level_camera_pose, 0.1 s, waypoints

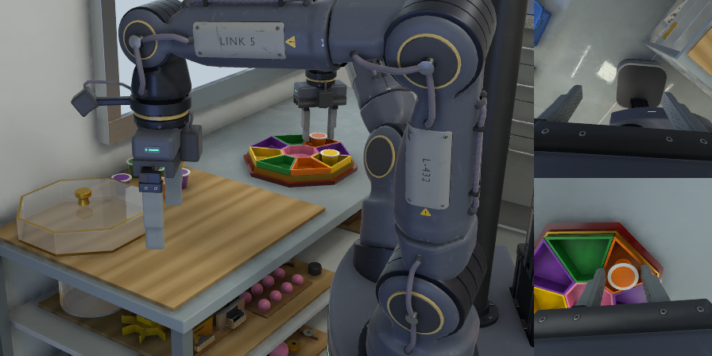R 127 655 1802, 0 100 0, 97 0 25, 48. L -116 440 917, 0 100 0, 7 0 100, 110. Base. Camera 705, 1 39 92, 100 -2 0
R532664701500600500597500525048 L471610479500600500507500600110 B500500500

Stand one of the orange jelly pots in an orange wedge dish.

R532664701500600499597500525052
